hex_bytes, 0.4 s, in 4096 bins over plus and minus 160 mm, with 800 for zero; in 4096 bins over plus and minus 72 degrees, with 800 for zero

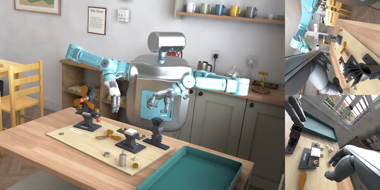R -103 515 1437, -1 100 0, 32 0 -95, 27, tips 15 26 124, 21 68 125, 4 67 125. L 103 516 1435, -31 78 -55, 92 8 -39, 28, tips 16 -17 107, 16 -77 108, 6 -43 74. Base. Camera 707, 2 29 96, 100 -7 0

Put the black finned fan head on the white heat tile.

800800800800800800B7A80080080080080080080080080085E8B376587F77A926B41800800800800800800800800800800800800
